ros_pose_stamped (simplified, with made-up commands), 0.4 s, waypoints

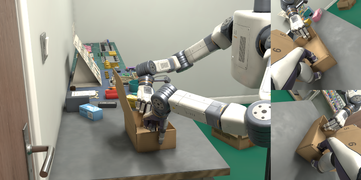R 485 -85 38, 25 9 -96, -12 99 6, 5, tips 15 35 123, 22 55 123, 6 56 122, -10 44 55, -22 41 51. L 460 135 46, 2 -4 -100, -12 99 -4, 21, tips 15 -29 124, 23 -64 126, 6 -65 125, -10 -40 65, -21 -39 60. Base. Camera 644 1303 582, -8 -96 -28, -100 9 -2
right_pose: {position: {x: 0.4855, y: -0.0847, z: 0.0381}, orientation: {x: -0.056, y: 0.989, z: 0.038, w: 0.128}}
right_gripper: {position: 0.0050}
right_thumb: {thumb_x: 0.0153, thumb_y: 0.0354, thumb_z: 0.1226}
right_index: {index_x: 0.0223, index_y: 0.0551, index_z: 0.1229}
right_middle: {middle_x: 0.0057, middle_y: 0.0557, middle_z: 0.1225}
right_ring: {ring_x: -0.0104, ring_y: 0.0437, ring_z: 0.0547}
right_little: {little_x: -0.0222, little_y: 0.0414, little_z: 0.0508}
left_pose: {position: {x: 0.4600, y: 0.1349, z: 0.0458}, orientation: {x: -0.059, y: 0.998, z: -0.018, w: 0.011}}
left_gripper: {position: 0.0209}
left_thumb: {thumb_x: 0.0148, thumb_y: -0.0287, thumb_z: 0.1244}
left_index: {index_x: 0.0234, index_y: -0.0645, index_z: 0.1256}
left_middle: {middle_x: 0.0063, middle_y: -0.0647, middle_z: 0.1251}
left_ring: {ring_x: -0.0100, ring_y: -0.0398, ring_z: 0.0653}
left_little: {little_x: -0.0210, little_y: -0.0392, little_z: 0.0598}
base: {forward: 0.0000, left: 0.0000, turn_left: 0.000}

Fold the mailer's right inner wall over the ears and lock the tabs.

right_pose: {position: {x: 0.4858, y: -0.0844, z: 0.0131}, orientation: {x: -0.054, y: 0.992, z: 0.037, w: 0.107}}
right_gripper: {position: 0.0000}
right_thumb: {thumb_x: 0.0173, thumb_y: 0.0523, thumb_z: 0.1166}
right_index: {index_x: 0.0217, index_y: 0.0523, index_z: 0.1220}
right_middle: {middle_x: 0.0053, middle_y: 0.0522, middle_z: 0.1208}
right_ring: {ring_x: -0.0105, ring_y: 0.0435, ring_z: 0.0555}
right_little: {little_x: -0.0216, little_y: 0.0414, little_z: 0.0511}
left_pose: {position: {x: 0.4587, y: 0.1370, z: 0.0318}, orientation: {x: -0.059, y: 0.998, z: -0.015, w: -0.002}}
left_gripper: {position: 0.0211}
left_thumb: {thumb_x: 0.0147, thumb_y: -0.0288, thumb_z: 0.1244}
left_index: {index_x: 0.0234, index_y: -0.0644, index_z: 0.1257}
left_middle: {middle_x: 0.0063, middle_y: -0.0649, middle_z: 0.1252}
left_ring: {ring_x: -0.0101, ring_y: -0.0398, ring_z: 0.0700}
left_little: {little_x: -0.0215, little_y: -0.0391, little_z: 0.0597}
